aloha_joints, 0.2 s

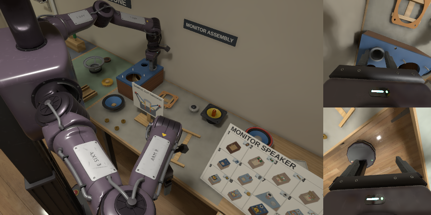R joints 109 84 -128 134 -74 -12 138, 301 -312 192, 0 0 -100, 0 -100 0, 110. L joints 88 31 -127 41 -61 26 -122, 613 392 137, 0 0 -100, -77 -64 0, 45. Torso joints 871. Base. Camera 111 -673 979, 33 62 -71, 89 -45 2
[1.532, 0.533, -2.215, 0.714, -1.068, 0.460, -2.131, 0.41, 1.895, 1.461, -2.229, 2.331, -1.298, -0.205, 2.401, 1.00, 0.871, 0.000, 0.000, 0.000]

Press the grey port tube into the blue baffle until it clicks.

[1.508, 0.514, -2.222, 0.679, -1.053, 0.473, -2.134, 0.32, 1.894, 1.453, -2.229, 2.327, -1.297, -0.202, 2.404, 1.00, 0.870, 0.000, 0.000, 0.000]
